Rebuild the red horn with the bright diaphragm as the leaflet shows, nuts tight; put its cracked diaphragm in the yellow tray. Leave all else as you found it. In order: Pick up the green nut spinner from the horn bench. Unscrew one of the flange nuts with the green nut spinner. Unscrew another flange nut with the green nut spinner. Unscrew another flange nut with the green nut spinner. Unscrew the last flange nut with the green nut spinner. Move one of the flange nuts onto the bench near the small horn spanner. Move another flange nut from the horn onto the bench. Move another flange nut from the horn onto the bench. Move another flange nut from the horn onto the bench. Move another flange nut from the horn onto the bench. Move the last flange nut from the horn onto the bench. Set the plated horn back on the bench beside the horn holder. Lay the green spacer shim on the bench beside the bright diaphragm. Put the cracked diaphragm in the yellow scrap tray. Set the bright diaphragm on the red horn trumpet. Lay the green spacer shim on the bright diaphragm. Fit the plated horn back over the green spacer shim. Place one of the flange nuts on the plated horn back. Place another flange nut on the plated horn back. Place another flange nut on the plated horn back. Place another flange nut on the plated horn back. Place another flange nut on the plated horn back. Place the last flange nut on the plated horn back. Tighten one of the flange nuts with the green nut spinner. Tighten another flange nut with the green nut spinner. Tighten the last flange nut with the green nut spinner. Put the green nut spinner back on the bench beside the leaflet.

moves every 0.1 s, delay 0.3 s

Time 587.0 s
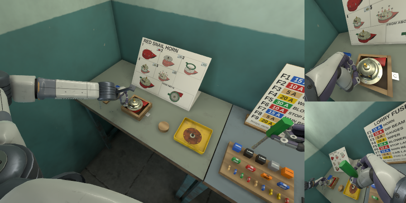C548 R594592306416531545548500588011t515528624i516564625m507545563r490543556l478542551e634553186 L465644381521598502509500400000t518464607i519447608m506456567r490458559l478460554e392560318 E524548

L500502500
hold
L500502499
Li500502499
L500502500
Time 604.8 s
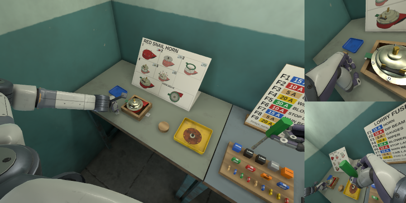C548 R594593306416531545548500588011t516528624i516564626m507545563r490543556l478542551e635553186 L449659381520598507534500406005t518468607i518439608m506457574r490460566l479461559e390565316 E524548

hold
Lt500496500i500505500
Li501505500
Rt500512496 Lt500499500i501505500
L500501500t500501500i500502500
Lt500500498i500501498m500500499r500500499
Lt500498498i500502498m500500497r500500497l500500497
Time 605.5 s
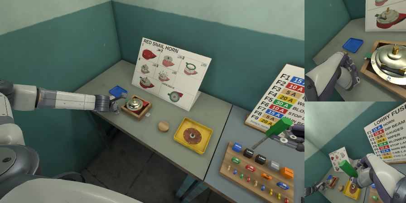C548 R594593306416531545548500588011t516528624i516564626m507545563r490543556l478542551e635553186 L449659381520598507534500406000t518463607i519445608m506457574r490460566l479461559e390565316 E524548

L500500500t501496498i501503498
Lm500500497r500500497
Lm500500497r500500497l501499498
Rt502512497 Lt500497499m500500497l501499498
Lm500500497r500499498l500499498
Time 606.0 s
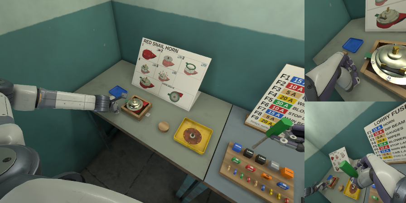C548 R594593306416531545548500588011t514529624i516565626m507545563r490543556l478542551e635553186 L449659381520598507534500406000t517464606i519446608m507457572r490460564l479461557e391565316 E524548

hold
L500499500
L500497500m500499499r499499498l500500499
L500494500
L499492499
